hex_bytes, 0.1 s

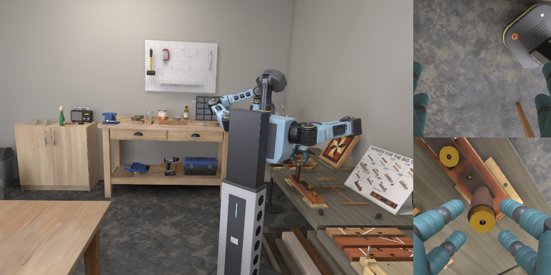R 599 509 1723, 0 100 0, -83 0 56, 33, tips 18 -25 131, 19 25 131, -19 25 131, -19 -25 131. L 350 307 1944, 0 100 0, 15 0 -99, 112, tips 18 66 131, 19 -66 131, -19 -66 131, -19 66 131. Base. Camera 660, 1 21 98, 100 -4 0

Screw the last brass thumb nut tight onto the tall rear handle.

7CF80D8008007FE61CB1580080080080080080080080080080080080080080080080080080000D800800800800800800800800800800800800800800800
